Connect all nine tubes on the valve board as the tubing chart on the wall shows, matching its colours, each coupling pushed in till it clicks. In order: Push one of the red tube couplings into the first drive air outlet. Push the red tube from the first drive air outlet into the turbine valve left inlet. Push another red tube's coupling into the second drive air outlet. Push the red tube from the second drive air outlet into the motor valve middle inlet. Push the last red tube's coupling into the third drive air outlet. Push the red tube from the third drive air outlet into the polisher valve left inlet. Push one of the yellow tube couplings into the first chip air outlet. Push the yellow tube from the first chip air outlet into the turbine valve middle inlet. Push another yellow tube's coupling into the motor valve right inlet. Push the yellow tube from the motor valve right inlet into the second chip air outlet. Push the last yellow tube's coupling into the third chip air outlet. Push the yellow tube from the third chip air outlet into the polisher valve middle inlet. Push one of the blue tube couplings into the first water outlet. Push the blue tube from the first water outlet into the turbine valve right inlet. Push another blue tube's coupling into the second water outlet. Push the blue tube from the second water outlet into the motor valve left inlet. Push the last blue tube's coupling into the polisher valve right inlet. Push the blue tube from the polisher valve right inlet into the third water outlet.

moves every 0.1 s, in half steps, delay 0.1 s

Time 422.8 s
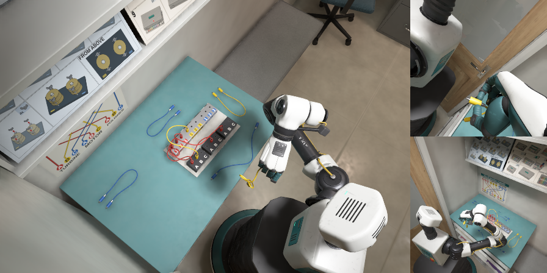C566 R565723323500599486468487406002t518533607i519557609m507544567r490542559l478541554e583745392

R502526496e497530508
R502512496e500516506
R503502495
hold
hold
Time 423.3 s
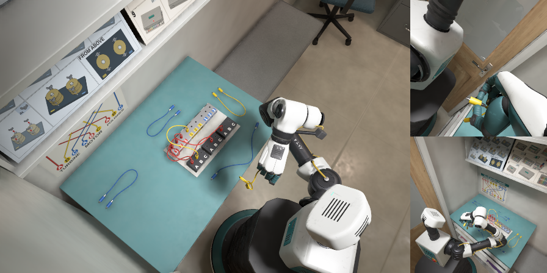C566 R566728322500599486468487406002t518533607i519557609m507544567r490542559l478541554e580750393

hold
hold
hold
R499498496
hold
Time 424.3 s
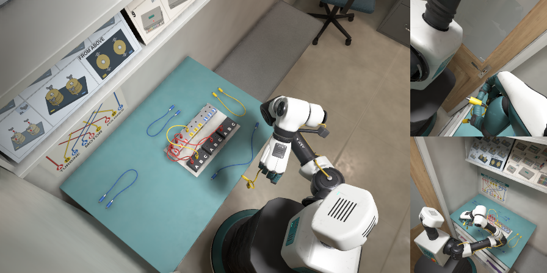C566 R566723322500599486468487406002t518533607i519557609m507544567r490542559l478541554e581747392

R500442497e502452493
R499448496e506456495
R499450496e510458496
R500450497e513456499
R500452497e513458499
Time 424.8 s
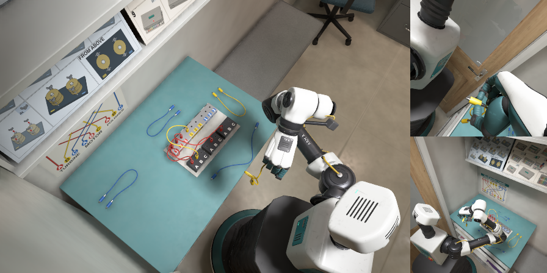C566 R566710322500599486468487406002t518533607i519557609m507544567r490542559l478541554e580735389

R500454497e513458499
R499454496e511458501
R499450496e511456501
R499450496e511456501
R500452497e513456502
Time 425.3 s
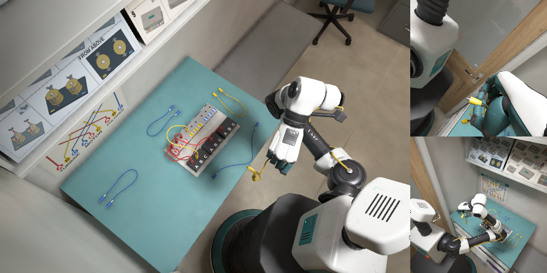C566 R566698322500599486468487406002t518533607i519557609m507544567r490542559l478541554e580724388

R499456499e513460502
R499458499e513462502
R499458496e511462504
R499464496e518466505
R499474496e521474508
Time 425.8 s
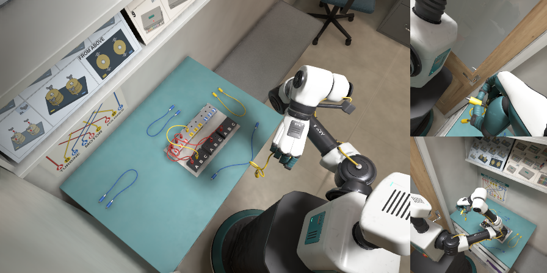C566 R566688322500599486468487406002t518533607i519557609m507544567r490542559l478541554e581714387

hold
R500496497499500499500
R500498497
hold
hold
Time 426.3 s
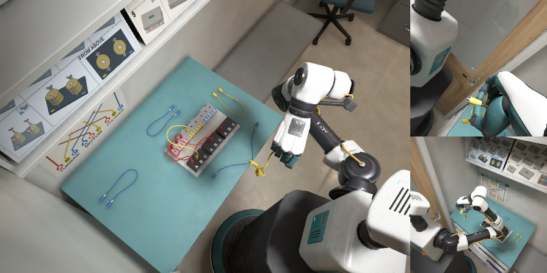C566 R566686323500599486468486406002t518533607i519557609m507544567r490542559l478541554e583711388

hold
B499497502
B497491509
B494482517
B492474524
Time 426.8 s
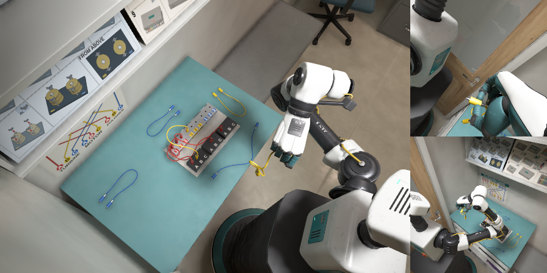C566 R566686323501599486470487406002t518533607i519557609m507544567r490542559l478541554e582711389

B491468530
B490465533
B489465533
B490468530
B492474524
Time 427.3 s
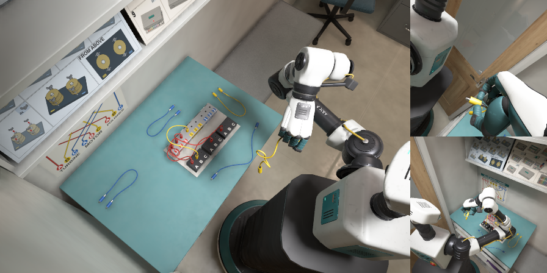C566 R573686335502599485481486403002t518533607i519557609m507544567r490542559l478541554e581711400

B494481518
B497490509
hold
hold
hold
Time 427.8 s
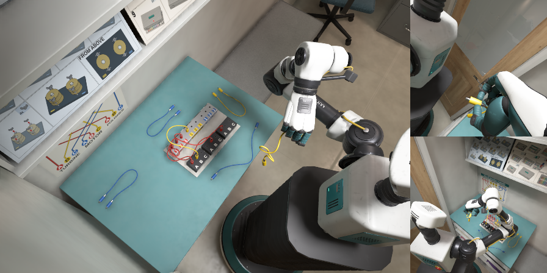C566 R574686338503599486485486402002t518533607i519557609m507544567r490542559l478541554e577711404

hold
hold
hold
hold
hold
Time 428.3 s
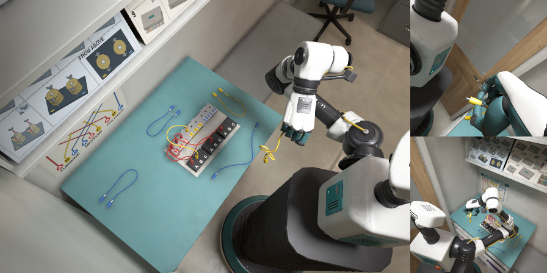C566 R574686338503599486485486402002t518533607i519557609m507544567r490542559l478541554e579711406

hold
hold
hold
hold
hold
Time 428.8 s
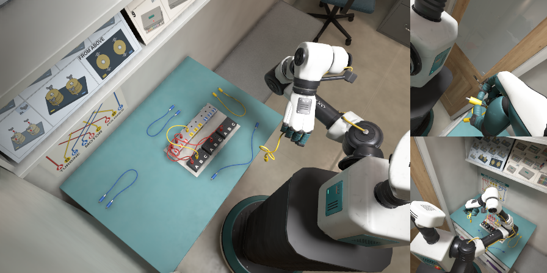C566 R574686338503599486485486402002t518533607i519557609m507544567r490542559l478541554e578711405

hold
hold
hold
hold
R483522510494488501500
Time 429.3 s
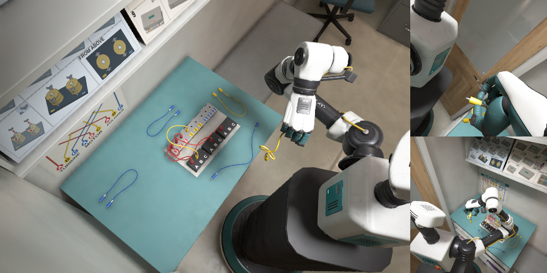C566 R574686338503599486485486402002t518533607i519557609m507544567r490542559l478541554e578711405

R465552524488474503500
R452584536480462505500
R448602538476460510500
R452614536474464518500t501504498
R458620530473468526500i500495497m500500499l500500499
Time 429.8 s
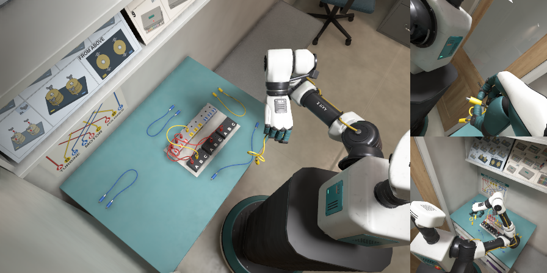C566 R564704345504596472511472405002t518533607i519557609m507544567r490542559l478541554e591725409

R468626524476472533500t501505498r499500498
R479630520481476542500t501506498i501494497m500501498l500501498
R489632516487480548500t501506497i501493496m500501498r500501497
R494632513491482550500t501507497m500501498r500501498l500501498
R492628514488490549500m500500498
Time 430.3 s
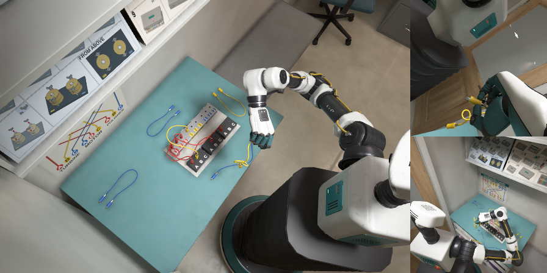C566 R557736351482587454541464416002t518534606i518556608m507545565r490543557l478541552e617736413

R487624517487498548500
R481620526484512547500
R474616534484526547500
R470604547490540546500
R468590555498548543500
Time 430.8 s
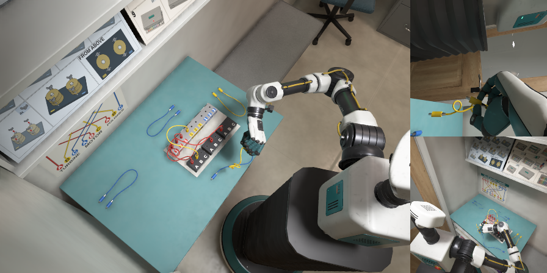C566 R551767357446567448546472416002t518534606i518556608m507545563r490543556l478542551e638731416

R472570557508550537500
R477554554515546528500
R483540545519538519500
R490530537519528512500
R495516522513516506500
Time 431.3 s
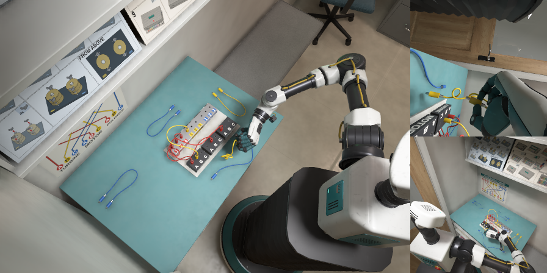C566 R545782372417552480517489402002t518534606i518556608m507545563r490543556l478542551e645716420

Rt500506498
Rt500503499i501496498
Rm500500502r500500501l501499501
Rr500499502l501499502
Rm500499503
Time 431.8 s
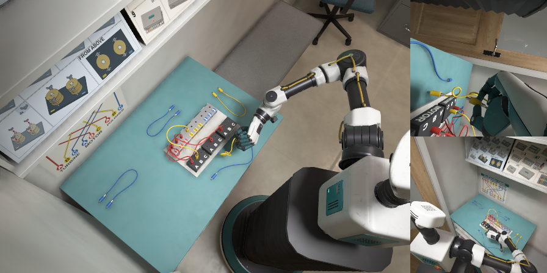C566 R545783374415551486512493401002t518534607i519556608m507545564r490543557l478541551e644712421

Rr500499502
R496500498
R495500499
hold
hold
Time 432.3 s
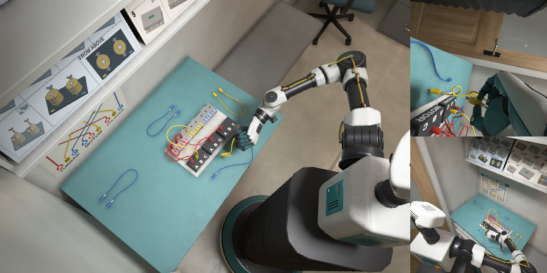C566 R544783374415551485513493401002t518533607i519556608m507544566r490542559l479541553e644714421

hold
R510498489500490500500
R521500480502478499500
R527500474502470499500
R527500474500470500500
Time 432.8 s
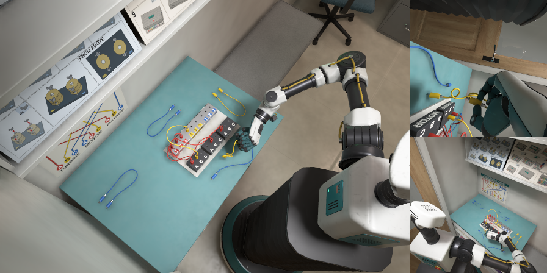C566 R547784372417551478522493403002t518533607i519556608m507544566r490542559l479541553e644714421

R527500474500470500500
R524502478500472500500
R514510496
R502516515500500500500
R495520526500508500500
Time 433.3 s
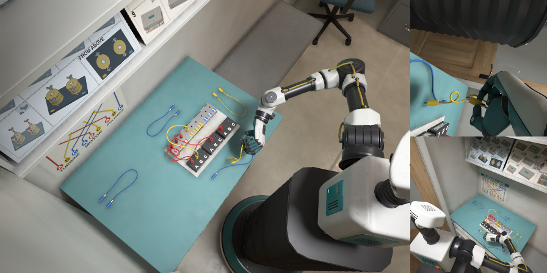C566 R553785368423551462541493409002t518533607i519556608m507544566r490542559l479541553e646721418

R493522530502510499500
R489524532501514497500
R486524532499516498500
R485524533500518500500
R482524532501518502500
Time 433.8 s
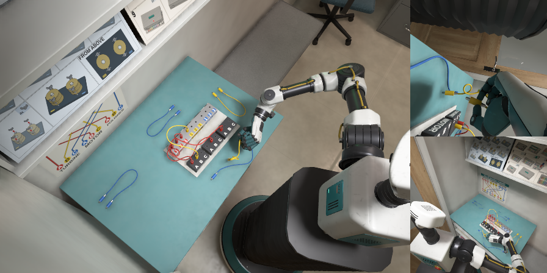C566 R551791376420552470531493405002t518533607i519556608m507544566r490542559l479541553e648725417

R472518527502518499500
R459510518500518500500
R451504511500518500500
R454504509500518500500
R471502506
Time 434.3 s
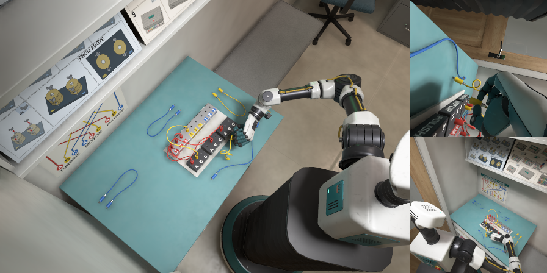C566 R542795383416551483516493402002t518533607i519556608m507544566r490542559l479541553e649735412

R488500503t499503498l500500501
Rm500500501
hold
hold
hold
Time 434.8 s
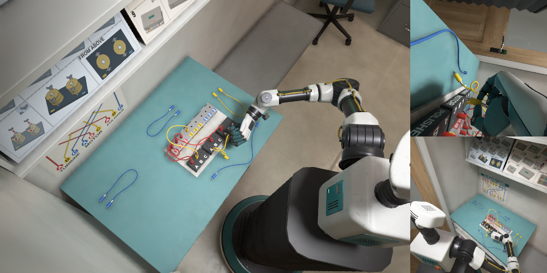C566 R540796384415551486513493401001t517534606i519557608m507544567r490542559l478541554e648739410

R486494492501502509500
R473494486501502518500
R461498482500502516500
R458502481
R455504488
